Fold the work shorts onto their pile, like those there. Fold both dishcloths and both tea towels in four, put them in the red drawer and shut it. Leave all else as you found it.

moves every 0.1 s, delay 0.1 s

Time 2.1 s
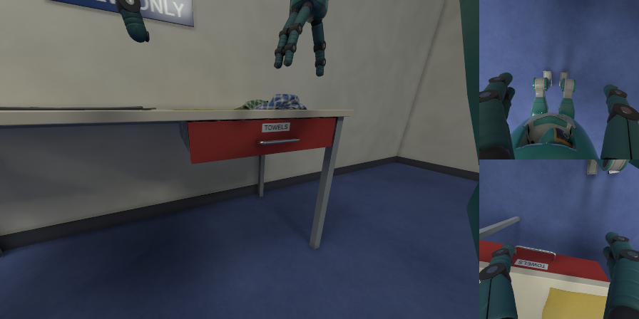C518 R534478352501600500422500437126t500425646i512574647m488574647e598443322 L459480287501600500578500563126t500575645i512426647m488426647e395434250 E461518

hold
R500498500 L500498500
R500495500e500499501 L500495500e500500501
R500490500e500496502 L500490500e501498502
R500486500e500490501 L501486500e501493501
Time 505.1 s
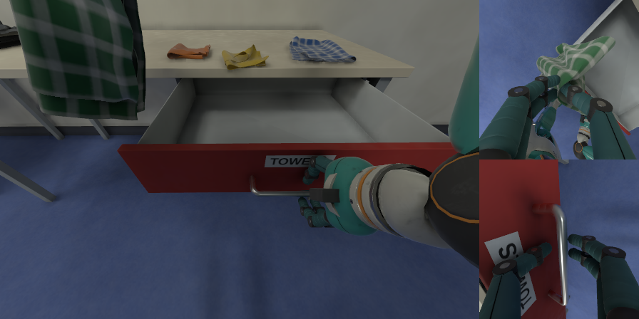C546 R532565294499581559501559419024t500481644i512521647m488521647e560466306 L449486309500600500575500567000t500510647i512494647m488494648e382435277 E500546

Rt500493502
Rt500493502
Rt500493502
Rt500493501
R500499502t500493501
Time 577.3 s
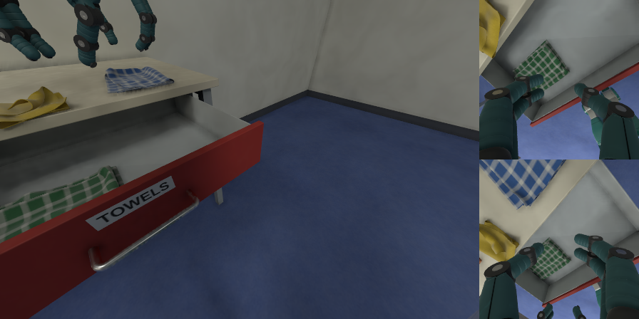C540 R439507360484599500599516500044t500469646i512530646m488530647e519436341 L438507317484599500599516501044t500531645i512470647m488470647e415446248 E454540

B499469513
B499467514
B499466514
B499465515
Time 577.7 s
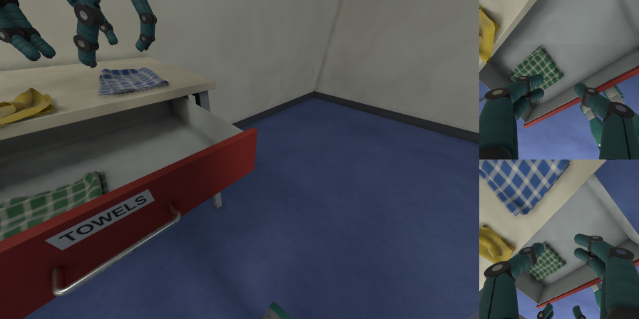C540 R439507360484599500599516500044t500469646i512530646m488530647e519436342 L438507317484599500599516501044t500531645i512470647m488470647e416446249 E454540

B499464516
B499463516
B499461516
B499461516
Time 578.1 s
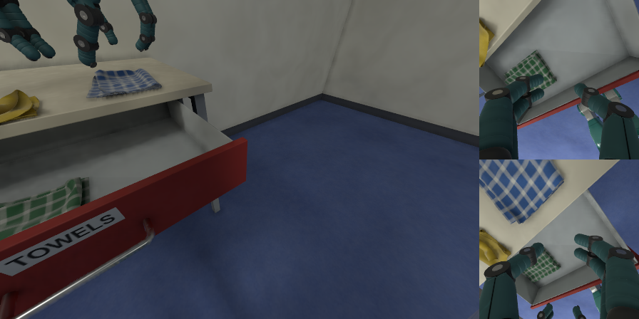C540 R439507360484599500599516500044t500469646i512530646m488530647e518436340 L438507317484599500599516501044t500531645i512470647m488470647e415446248 E454540

B499461516
B499462516
B499461517
B499461517
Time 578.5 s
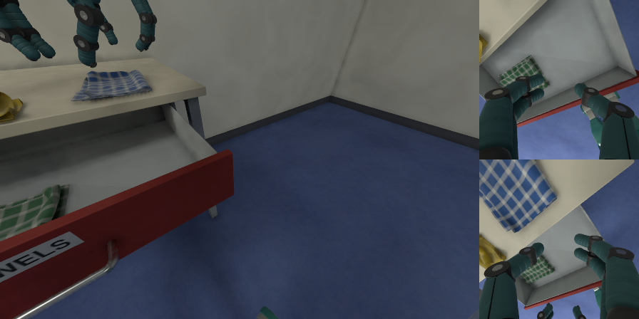C540 R439507360484599500599516500044t500469646i512530646m488530647e518436340 L438507317484599500599516501044t500531645i512470647m488470647e415446248 E454540

B499461516
B499463516
B499464516
B499464515
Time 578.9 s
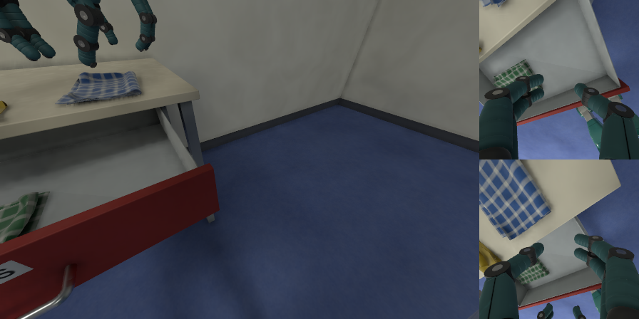C540 R439507360484599500599516500044t500469646i512530646m488530647e518436340 L438507317484599500599516501044t500531645i512470647m488470647e415446248 E454540

B499465514
B499466514
B499468514
B499470513
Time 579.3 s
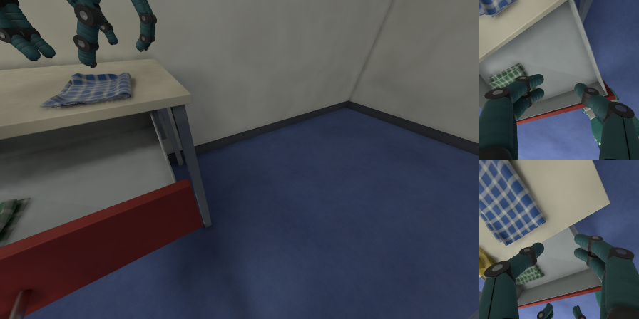C540 R439507360484599500599516500044t500469646i512530646m488530647e519436342 L438507317484599500599516501044t500531645i512470647m488470647e416446249 E454540

B499472512
B500474511
B500476510
B499478509
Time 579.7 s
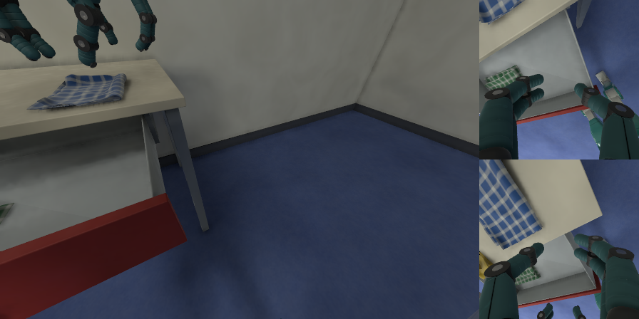C540 R439507360484599500599516500044t500469646i512530646m488530647e519436342 L438507317484599500599516501044t500531645i512470647m488470647e416446249 E454540

B499480509
B499483508
B499485506
B500488505
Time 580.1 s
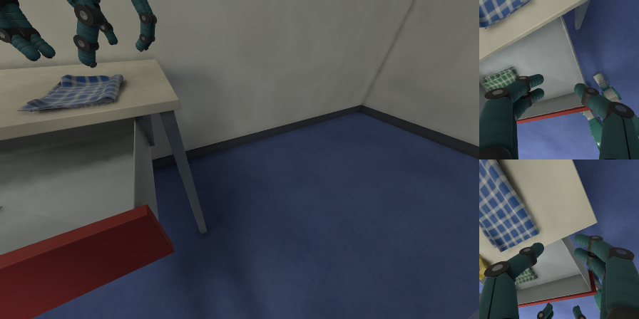C540 R439507360484599500599516500044t500469646i512530646m488530647e519436342 L438507317484599500599516501044t500531645i512470647m488470647e416446249 E454540

B500491504
B500493503
B500496502
hold
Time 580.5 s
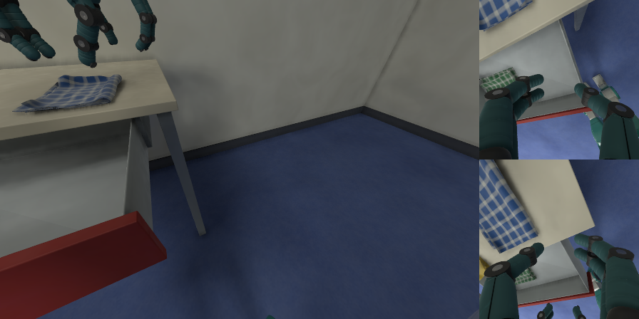C540 R439507360484599500599516500044t500469646i512530646m488530647e519436342 L438507317484599500599516501044t500531645i512470647m488470647e416446249 E454540

B501498501
B502494504
B504490507
B505486510
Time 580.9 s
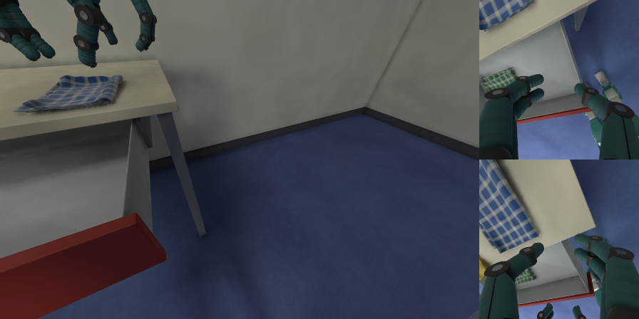C540 R439507360484599500599516500044t500469646i512530646m488530647e519436342 L438507317484599500599516501044t500531645i512470647m488470647e416446249 E454540

B507483513
B508480515
B509477517
B511474520
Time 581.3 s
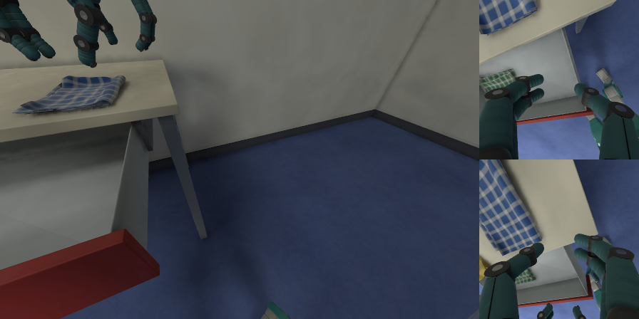C540 R439507360484599500599516500044t500469646i512530646m488530647e519436342 L438507317484599500599516501044t500531645i512470647m488470647e416446249 E454540

B512472522
B513470523
B514467525
B515465526
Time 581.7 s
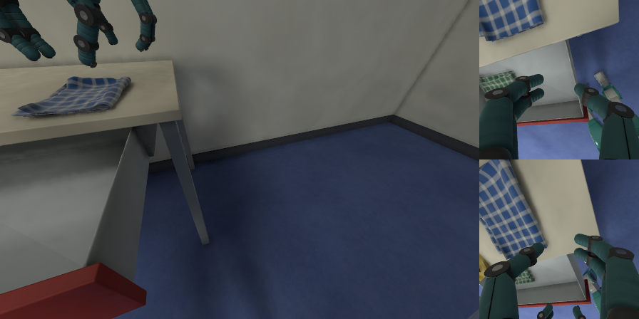C540 R439507360484599500599516500044t500469646i512530646m488530647e519436342 L438507317484599500599516501044t500531645i512470647m488470647e416446249 E454540

B515464527
B515464528
B516463529
B516463529
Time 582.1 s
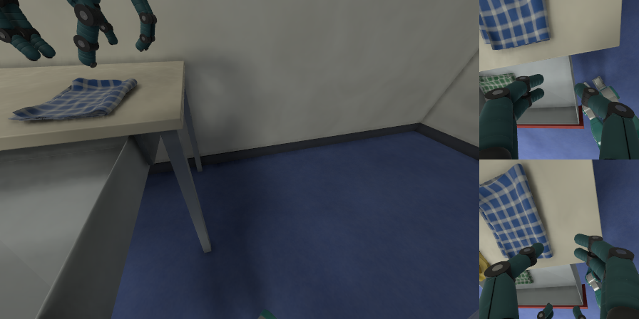C540 R439507360484599500599516500044t500469646i512530646m488530647e519436342 L438507317484599500599516501044t500531645i512470647m488470647e416446249 E454540

B516463528
B515463528
B515464527
B515465527
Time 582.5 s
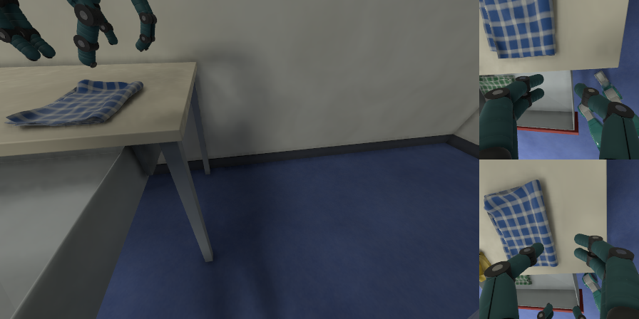C540 R439507360484599500599516500044t500469646i512530646m488530647e519436342 L438507317484599500599516501044t500531645i512470647m488470647e416446249 E454540

B514467525
B513469524
B512472522
B511474520
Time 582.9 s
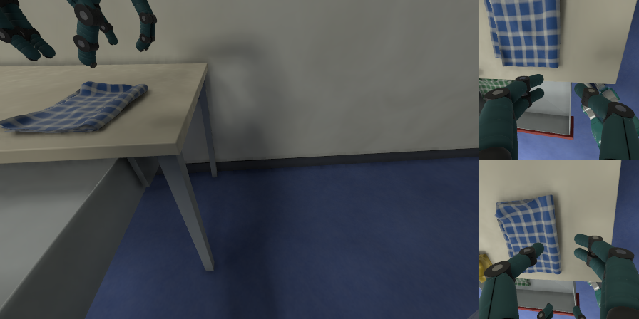C540 R439507360484599500599516500044t500469646i512530646m488530647e519436340 L438507317484599500599516501044t500531645i512470647m488470647e416446248 E454540

B510476518
B508480515
B507483513
B506486511
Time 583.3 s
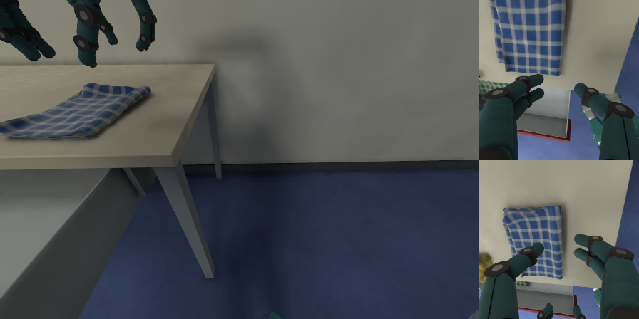C540 R439507360484599500599516500044t500469646i512530646m488530647e519436341 L438507317484599500599516501044t500531645i512470647m488470647e416446248 E454540

B504490508
B503493505
hold
hold
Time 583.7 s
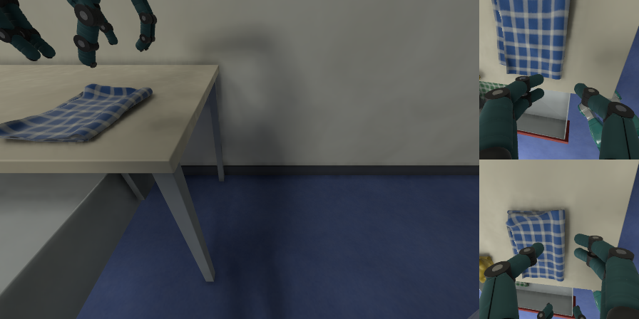C540 R439507360484599500599516500044t500469646i512530646m488530647e519436342 L438507317484599500599516501044t500531645i512470647m488470647e416446249 E454540

hold
hold
hold
E501499
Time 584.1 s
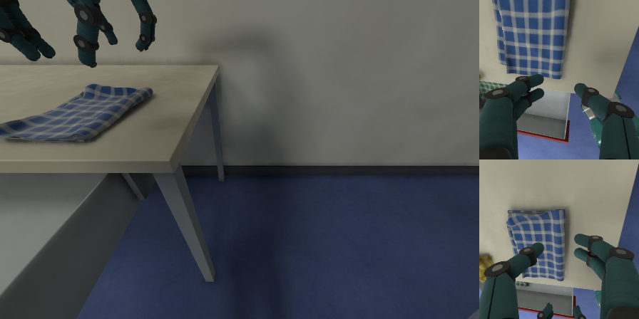C540 R439507360484599500599516500044t500469646i512530646m488530647e519436342 L438507317484599500599516501044t500531645i512470647m488470647e416446249 E454540

E514493
E541480
E574463
E601449
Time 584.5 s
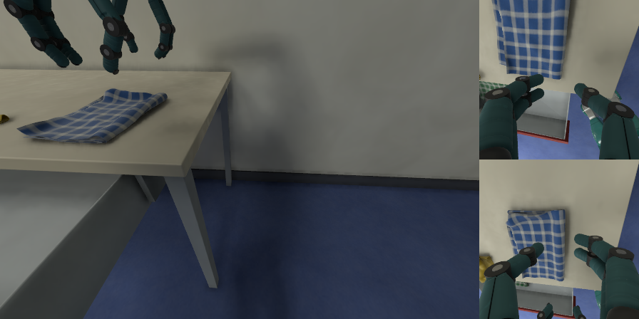C536 R458509366484599502598516485044t500469646i512530646m488530647e535438337 L452509324484599502598516486044t500531645i512470647m488470647e420447260 E463536

E614443
E609446
E587457
E552474
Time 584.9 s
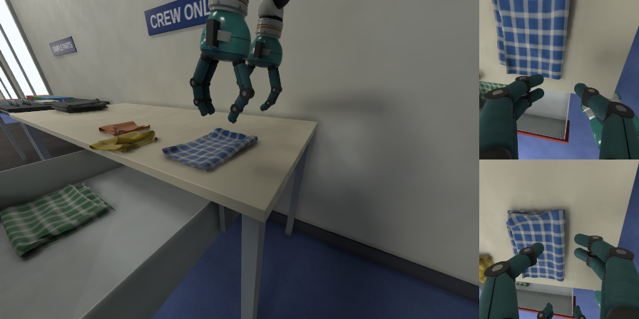C523 R524514369487599509580516443044t500469646i512530646m488530647e580443308 L499514334487599509581516444044t500531645i512470647m488470647e442452291 E489523

hold
hold
hold
hold
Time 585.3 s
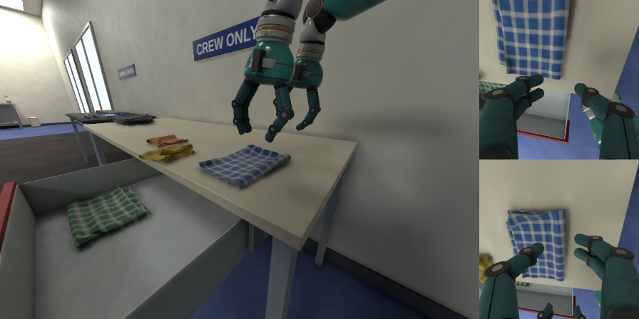C520 R536515366488599510575516436044t500469646i512530646m488530647e586443301 L508515333488599510576516437044t500531645i512470647m488470647e448453296 E494520

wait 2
R498507502 L498506502
R497514503500501500500 L495514505500501500500
R496523504500502500500 L493522507500502500500
R495528506500502500500 L493528507500502500500
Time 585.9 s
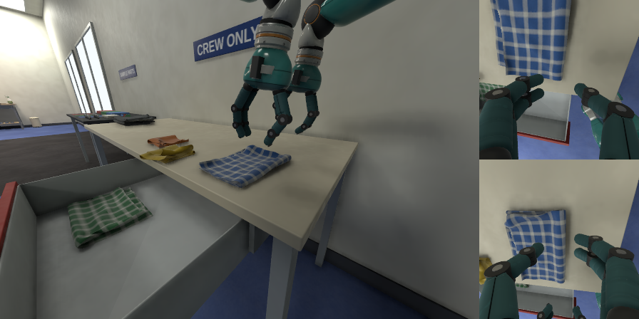C520 R535519367488599510575516435044t500469646i512530646m488530647e585446302 L507519335488599510575516436044t500531645i512470647m488470647e447456296 E494520

R496532505500502500500 L494531506500502500500
R497531504500502500500 L496531505500502500500
R499531501 L498531503500502500500
R499530500500501500500 L499530501500502500500
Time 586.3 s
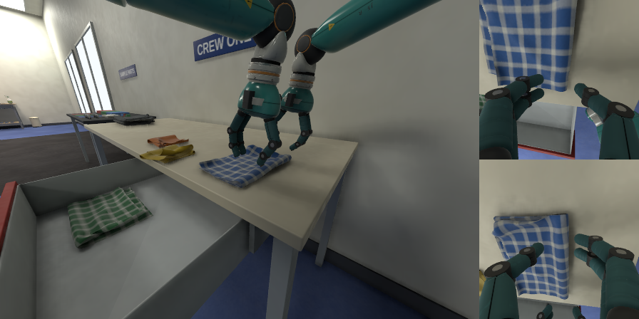C520 R534533369489599510573515433044t500469646i512530646m488530647e582454305 L505532337488599510573516434044t500531645i512470647m488470647e446464297 E494520

R500524500 L499523500
R500515500 L500515500
R500507500 L500507499
hold
